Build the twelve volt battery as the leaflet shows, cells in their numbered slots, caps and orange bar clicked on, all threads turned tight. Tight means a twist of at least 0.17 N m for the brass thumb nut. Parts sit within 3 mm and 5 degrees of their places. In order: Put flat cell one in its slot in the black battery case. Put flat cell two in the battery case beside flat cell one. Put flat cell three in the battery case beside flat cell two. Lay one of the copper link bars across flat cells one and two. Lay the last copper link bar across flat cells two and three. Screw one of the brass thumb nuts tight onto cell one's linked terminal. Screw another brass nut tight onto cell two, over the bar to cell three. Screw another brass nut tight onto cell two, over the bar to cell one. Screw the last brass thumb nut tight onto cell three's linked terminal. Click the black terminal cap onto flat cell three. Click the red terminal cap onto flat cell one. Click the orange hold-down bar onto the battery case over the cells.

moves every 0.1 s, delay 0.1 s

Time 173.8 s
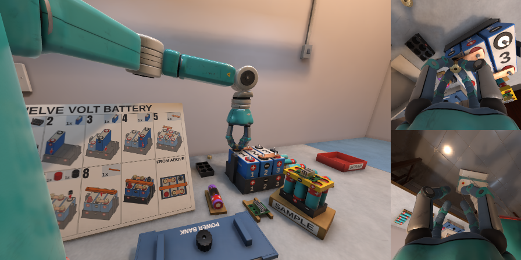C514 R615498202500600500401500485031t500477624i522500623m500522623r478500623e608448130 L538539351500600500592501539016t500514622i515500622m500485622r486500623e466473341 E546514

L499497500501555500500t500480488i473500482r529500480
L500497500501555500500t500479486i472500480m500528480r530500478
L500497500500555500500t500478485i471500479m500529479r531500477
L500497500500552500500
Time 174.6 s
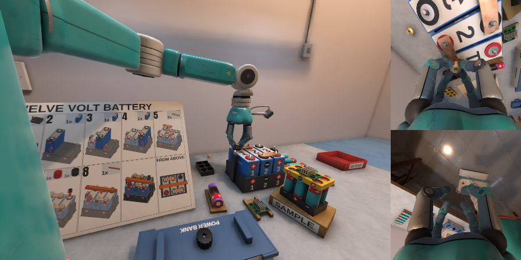C514 R615497202500600500401500485031t500477624i522500623m500522623r478500623e608448130 L538538351499600499553500415015t500514622i515500622m500485622r486500623e466472341 E546514

L500497500501530499500
L500497500500530500500
L500497500500523500500
L499499499500495500500
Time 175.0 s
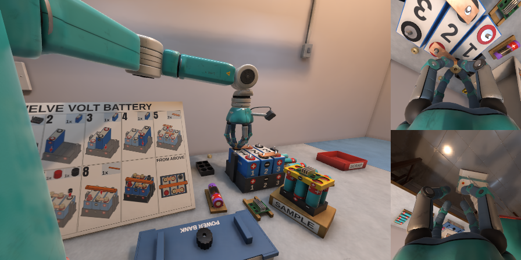C514 R615497202500600500401500485031t500477624i522500623m500522623r478500623e608448130 L538538351500600500514500401015t500514622i514500622m500485622r486500623e466473342 E546514

hold
hold
hold
hold
L500498500500506500500
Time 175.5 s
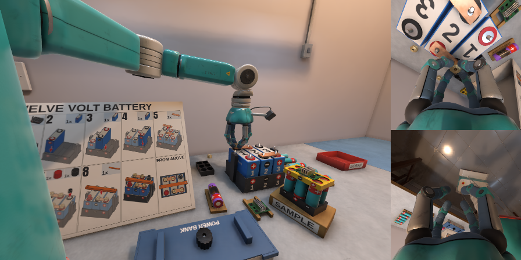C514 R615497202500600500401500485031t500477624i522500623m500522623r478500623e608448130 L538538351500600500522500402015t500513622i514500622m500485622r486500623e466473342 E546514

L500498500500512500500
L499498500500513500500
L499498500500511499500t500479486i471501479r532501476
hold
